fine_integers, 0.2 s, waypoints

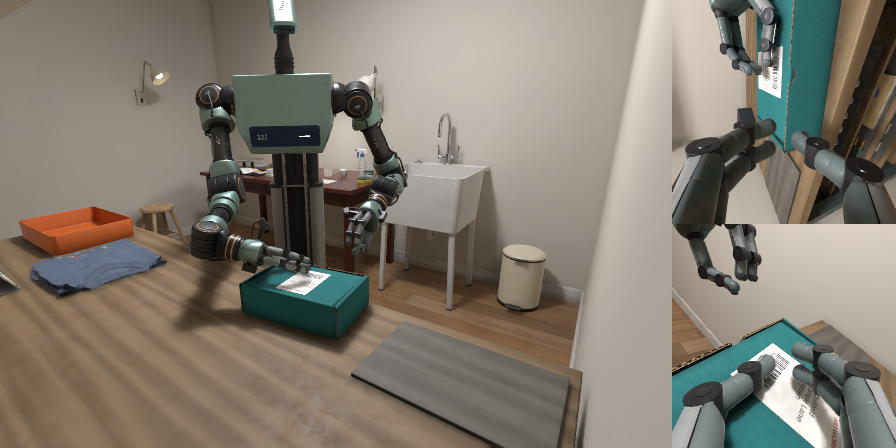R 576 95 897, 10 96 -25, 86 4 50, 15, tips 0 -17 146, 12 15 147, -12 15 147. L 489 217 912, 81 -39 -44, -39 20 -90, 14, tips 0 16 145, 12 -15 146, -12 -15 147. Base. Camera 1339 192 1230, -96 -2 -29, -2 100 -2
57597,9486,89707,-11340,-17964,-14761,1453,0,-1654,14576,1151,1502,14672,-1151,1514,14673,48928,21696,91181,-11999,19303,-12008,1370,0,1571,14550,1152,-1514,14612,-1152,-1503,14666,0,0,0

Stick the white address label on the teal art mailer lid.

57622,9521,88665,-11466,-18088,-14686,1497,0,-1728,14586,1152,1462,14684,-1151,1540,14704,48891,21680,91209,-12001,19303,-12010,1361,0,1614,14539,1151,-1529,14616,-1151,-1452,14669,8,18,2
